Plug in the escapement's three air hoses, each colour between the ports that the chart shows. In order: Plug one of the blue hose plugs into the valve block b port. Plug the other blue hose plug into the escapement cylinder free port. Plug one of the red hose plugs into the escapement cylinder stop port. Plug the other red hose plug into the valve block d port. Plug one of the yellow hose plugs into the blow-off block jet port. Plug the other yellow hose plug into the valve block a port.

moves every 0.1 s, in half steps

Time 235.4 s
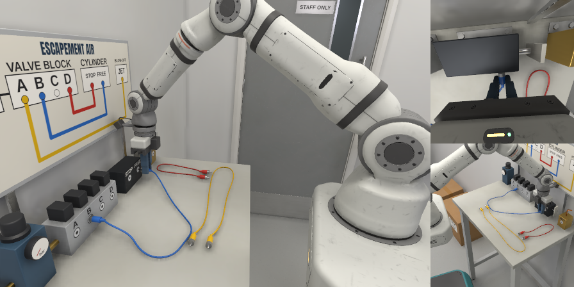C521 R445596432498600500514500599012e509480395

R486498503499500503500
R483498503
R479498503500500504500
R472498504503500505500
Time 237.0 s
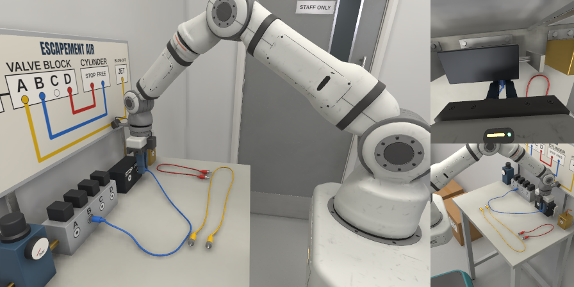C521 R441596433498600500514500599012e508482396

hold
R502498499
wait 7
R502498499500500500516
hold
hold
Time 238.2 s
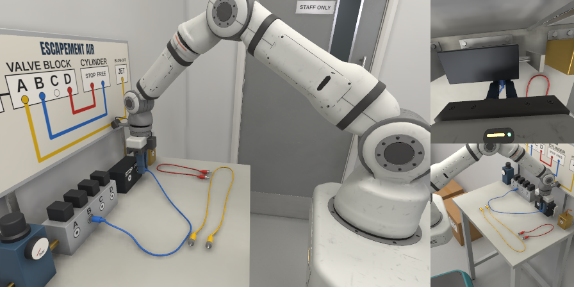C521 R441596433498600500514500599013e508482396

hold
R501498502499498498500
hold
R500500500500500500500
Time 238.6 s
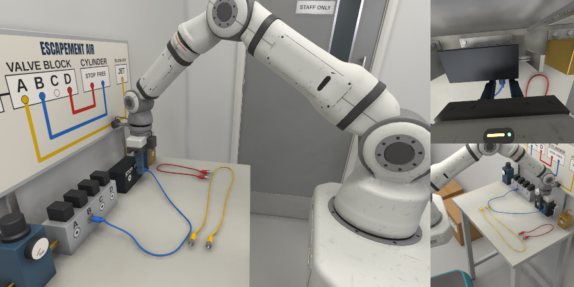C521 R442596433498600500514501599028e508483396

hold
hold
hold
R506476499
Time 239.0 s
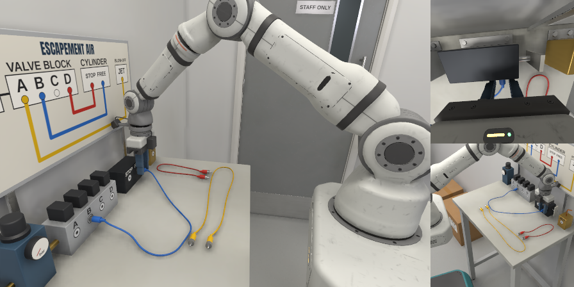C521 R442596432498600500514500599028e508482396

R515454498500504500500
R528446501500528500500
R537458505500554500500
R540474505500570500500
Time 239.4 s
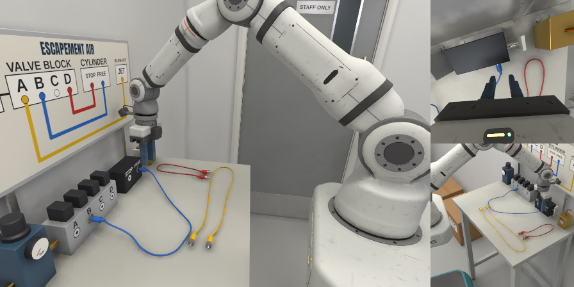C521 R447586433498600500537500593028e513475394

R538484506502574499500
R537492505501574497500
R535494506499576498500
R535496506500576500500
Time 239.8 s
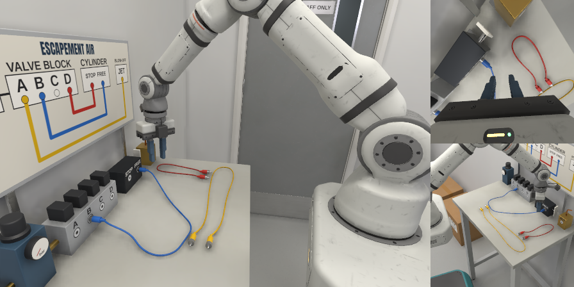C521 R454585434499600501575500567028e517471394

R536496507500576500500
R535496506500576500500
R535498506500576500500
R533496507502574499500
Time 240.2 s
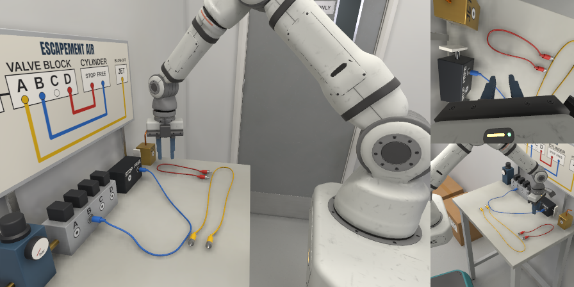C521 R462584435499600502599501513028e521467394

R535498506502574499500
R535498506500576500500
R535498506500576500500
R535496506500576500500
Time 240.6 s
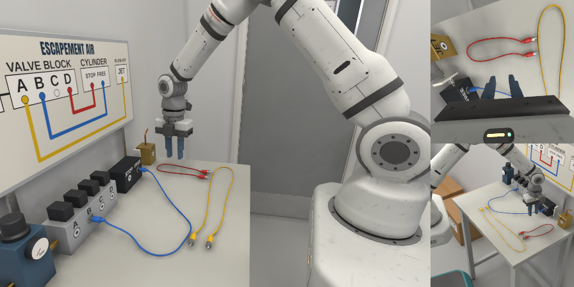C521 R469584437500600502592500462028e525464395

R535498506500576500500
R535498506500576500500
R533496507500576500500
R535496506500576500500
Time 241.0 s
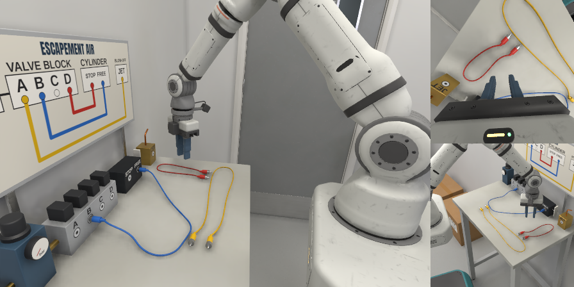C521 R475583438501600501565500424028e528462395

R535498506500576500500
R534498504499574498500
R532498505499574498500
R532498505502570499500
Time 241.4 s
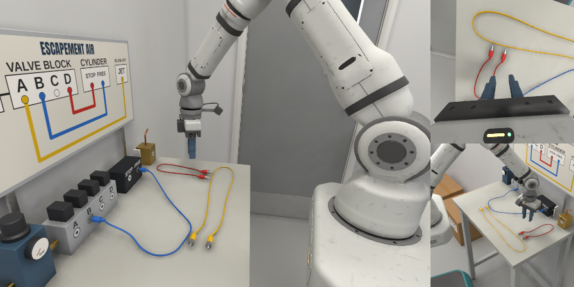C521 R482583439501600500512500401028e532460396

R530498504502564499500
R523496504500548500500
R514498504500532500500
R506500503500516500500
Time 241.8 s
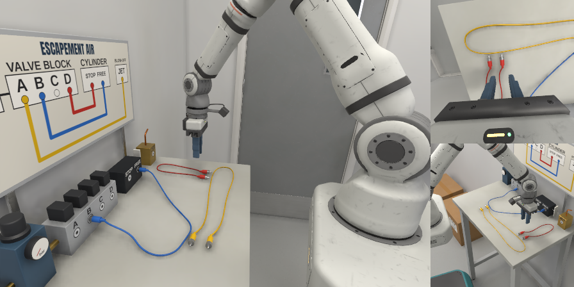C521 R486583440501600500482500402028e535458396

R502500499
hold
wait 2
R503514498
R510530497
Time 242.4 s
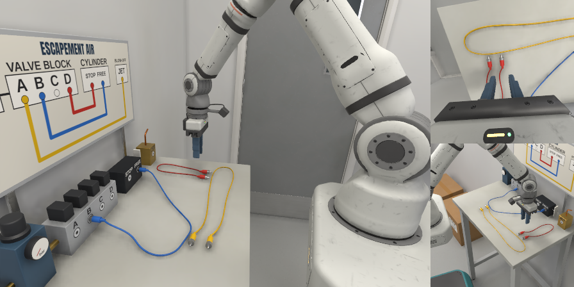C521 R487583440501600500481500402028e534459396

R516554496
R518570495
R515576494
R510570497
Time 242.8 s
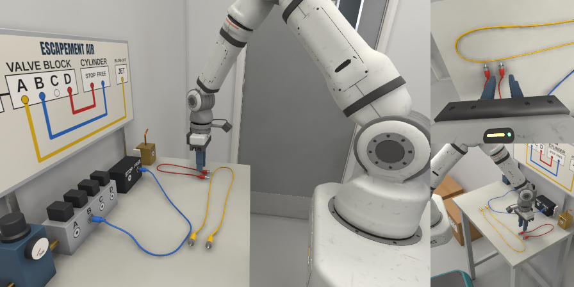C521 R490596439501600499481500402028e530464401

R506552499
R503534501
R500516500
hold
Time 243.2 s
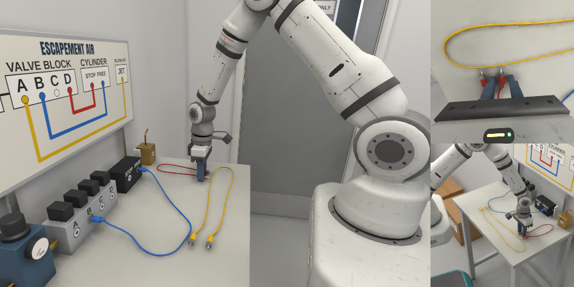C521 R490604438501600500481500402028e527468404

hold
R500500500500500500472
hold
hold
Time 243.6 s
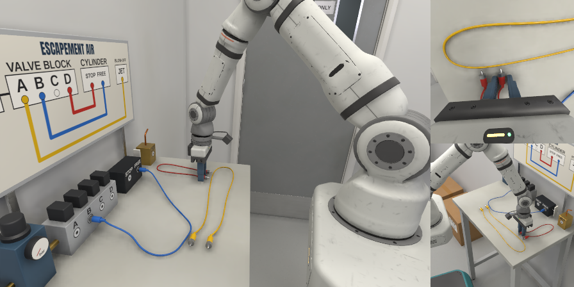C521 R490604439501600500481500402021e527468404

hold
hold
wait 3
R500478500500494500500
R499454498500486500500
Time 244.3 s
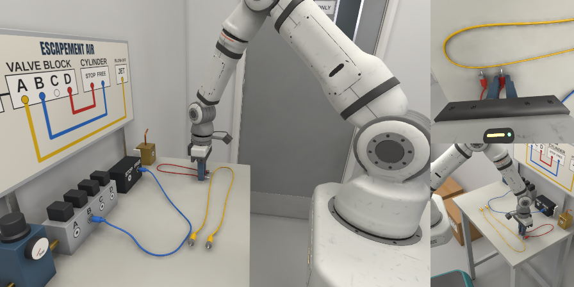C521 R490603438501600500482500402013e528468404

R489444492500464500500
R479452487500442500500
R471468484500430500500
R469478481500426500500
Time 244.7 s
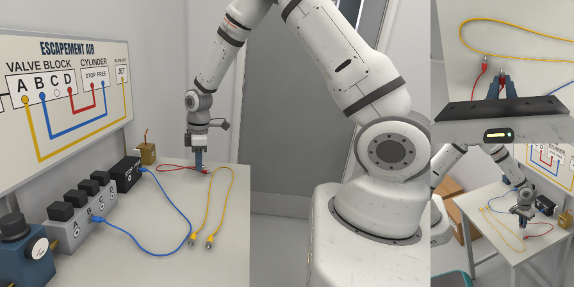C521 R487594436501600501516500401013e530462398

R469488481500426500500
R469492481498426501500
R469496481498426501500
R466496480498426501500
